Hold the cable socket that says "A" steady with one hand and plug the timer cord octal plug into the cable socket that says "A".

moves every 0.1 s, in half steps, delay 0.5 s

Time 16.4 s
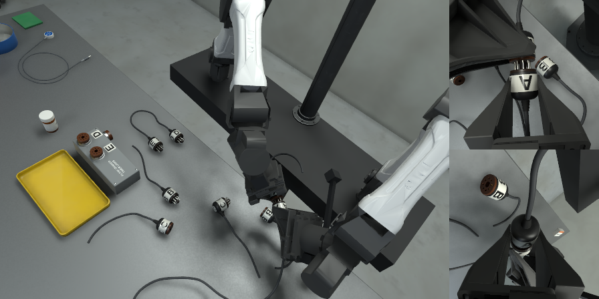C552 R552663335555574462583446513031 L552664329459576551591537518031

R472264234344518507500 L542402659592508481500
R469214203319522507500 L551386676607508476500
R469202198315522509500 L552384678609508475500
R468200199315522509500 L552384675
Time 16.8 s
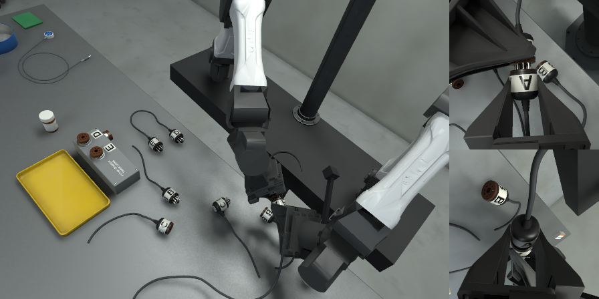C552 R551663336554575463583445511031 L552664332460576551591537518031

hold
L549384666
R500500500500500500500 L500500500500500500500
hold
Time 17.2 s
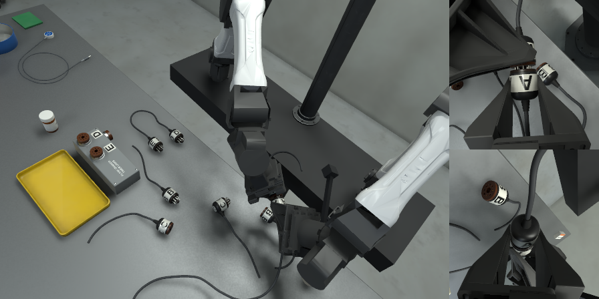C552 R551663335554575461583446511031 L552664333460575553592536518031

R500500500
hold
hold
R504506527514500497500 L497504489494500500500
R506514557530500496500 L491512472486498503500
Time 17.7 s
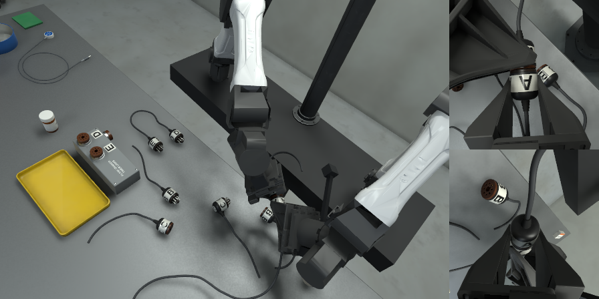C552 R551663335553575461584447512031 L552664333460575552591536518031

R508516564532500495500 L490512468483496503500
R506514557530500496500 L491512472486496503500
R504504524513502496500 L496504493496500501500
R500496492497504497500 L500496514506502500500
R497494483494504497500 L502496518507504499500
hold
R498494484 L502496516507502499500
hold
L502496513507502499523
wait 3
R498496484494502500500 L503494508
R490506485493498501500 L516474504504506499500
R477518483492492509500 L530452496503508500500
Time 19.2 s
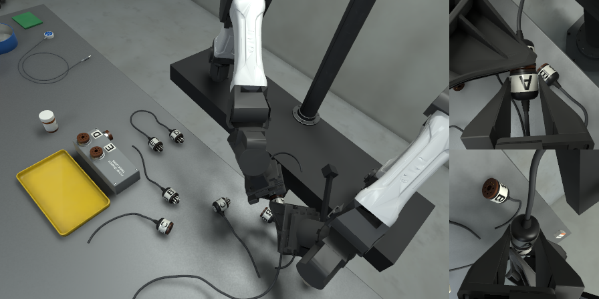C552 R551663336554575462583446511031 L552664332460576551591537517054

R449538483486486520500 L538432478499506501500
R418554484478478531500 L538416459493502507500
R380550483469474546500 L536412449487496513500
R349536480461470554500 L536420454485494513500
R330530482461470560500 L535436467487496510500
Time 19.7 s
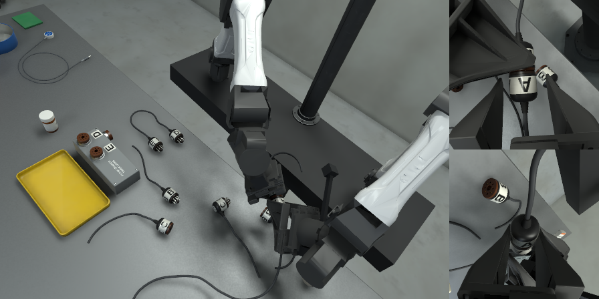C552 R551663336554575462583446511031 L553664333461576552592535518054

R324524482462468561500 L531448477490496507500
R333534482468468558500 L525456483492498506500
R349548483475470554500 L520460483490498504500
R371558486481474548500 L517462483490498504500
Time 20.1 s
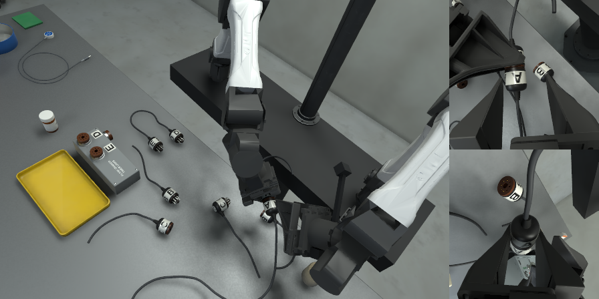C552 R543667335549578460587455520031 L556655328458575550591538518054

R394570488486478540500 L513464484490498504500
R421580492492484531500 L511470483490498504500
R445588496497488523500 L510474484
R465582502 L508476486492500503500
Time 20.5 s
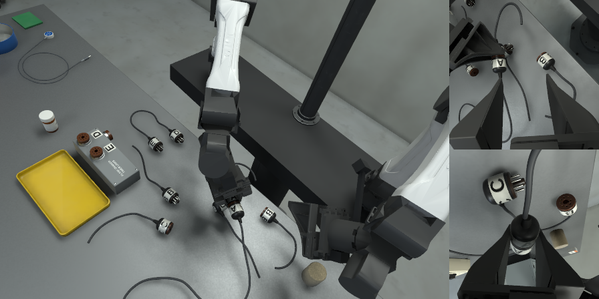C552 R521674334535583456592478532031 L560649325454576547589542520054

R479570502501494510500 L506478486492500503500
R486550500
L503484491
hold
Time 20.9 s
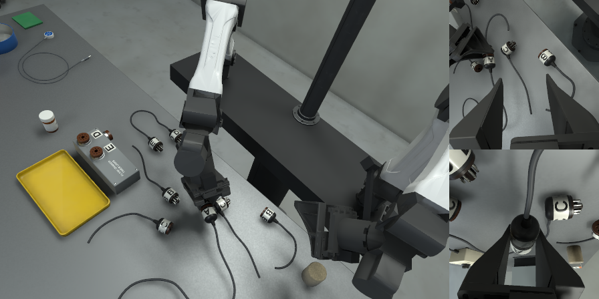C552 R508680333525585454591495540031 L561646323452576545588543520054

hold
hold
R490532507503500503517
hold
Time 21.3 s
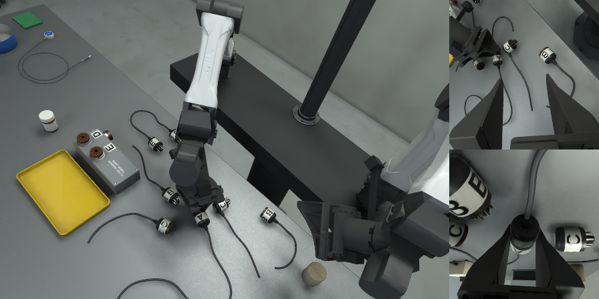C552 R506686334523586455590498543031 L562644322452576544587544520054

hold
hold
R492520509
R496482513501498499500
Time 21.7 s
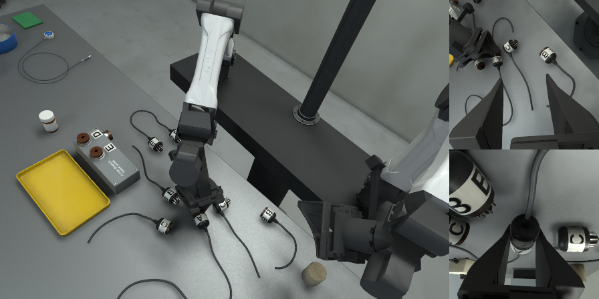C552 R506686333523586454590499543042 L562644322452576544587544520054

R499440518501496496500
R498414542503494494500
R493390567506494491510
R485368581
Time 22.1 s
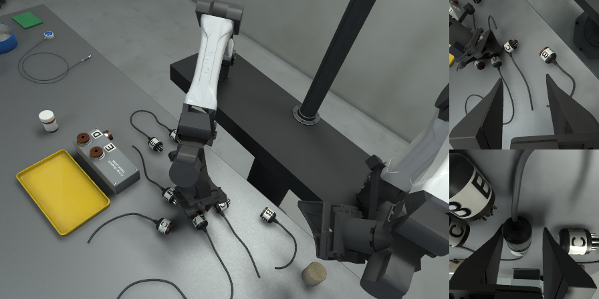C552 R506687333523586454590499543048 L562644322452576544587544520054

R475366591500496494500
R471388595501498496500
R471414592503500497500
R479440578
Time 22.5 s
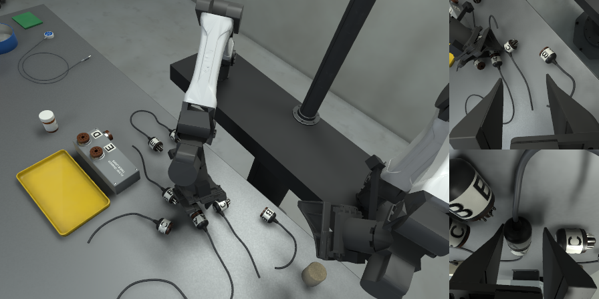C552 R505683336524586456590497543057 L562644322452576544587544520054

R488456561503498497500
R498470542
hold
hold
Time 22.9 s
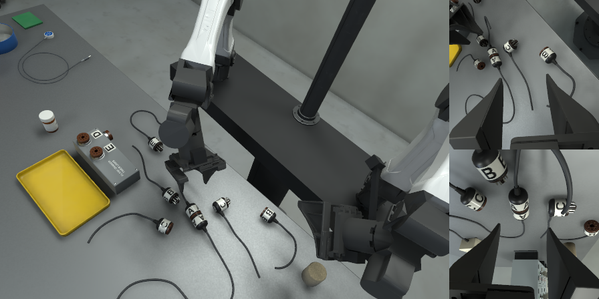C552 R500665344524584452590498543058 L562644322452576544587544520054

hold
hold
hold
hold
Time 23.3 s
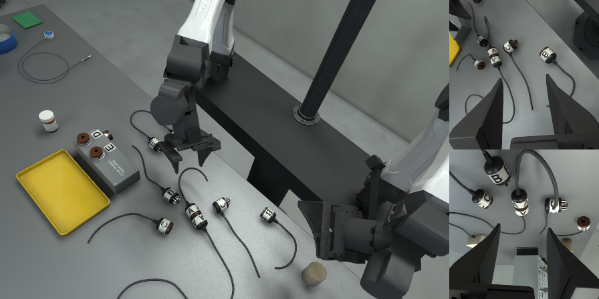C552 R498660350524585453591498542058 L562644322452576544587544520054

hold
hold
hold
hold
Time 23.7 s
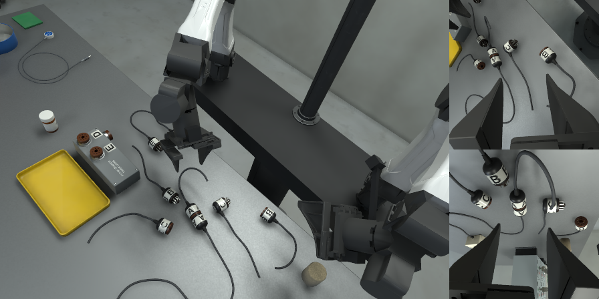C552 R498660350524585453591497542058 L562644322452576544587544520054

hold
hold
hold
hold
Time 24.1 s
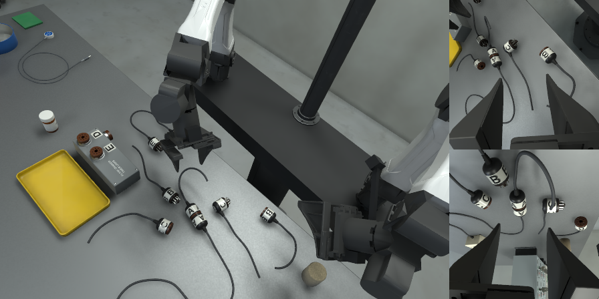C552 R498660350524585453590497542058 L562644322452576544587544520054

done
